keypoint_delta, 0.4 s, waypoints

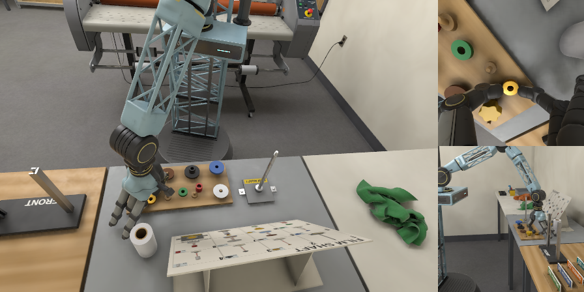R -153 680 337, 0 100 0, -54 0 -84, 25, tips 0 -26 158, 30 125 157, 0 22 161, -30 120 161. Base. Camera 701, 8 75 65, 99 -11 0

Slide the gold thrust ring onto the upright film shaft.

R500500500491500486509500514t500501498i500493506m500495497r500499500 B500500500
